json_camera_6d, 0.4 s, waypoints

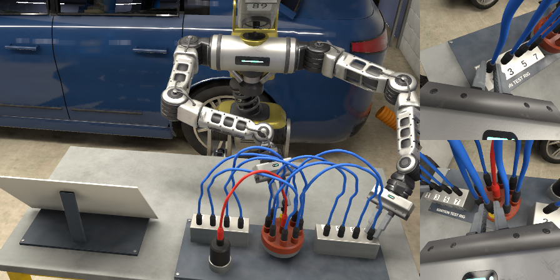R 208 179 1195, 24 94 -23, -95 19 -24, 15. L 450 254 1162, -53 85 -3, -69 -41 60, 15. Base. Camera 970, 0 -82 -57
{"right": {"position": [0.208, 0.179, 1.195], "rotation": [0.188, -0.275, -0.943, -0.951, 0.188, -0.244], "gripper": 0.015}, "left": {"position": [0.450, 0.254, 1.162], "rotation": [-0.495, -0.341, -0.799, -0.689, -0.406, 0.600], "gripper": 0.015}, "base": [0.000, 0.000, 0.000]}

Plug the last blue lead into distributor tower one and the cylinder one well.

{"right": {"position": [0.208, 0.195, 1.207], "rotation": [0.190, -0.268, -0.944, -0.951, 0.188, -0.245], "gripper": 0.000}, "left": {"position": [0.450, 0.254, 1.162], "rotation": [-0.495, -0.341, -0.799, -0.689, -0.405, 0.600], "gripper": 0.000}, "base": [0.000, 0.000, 0.000]}
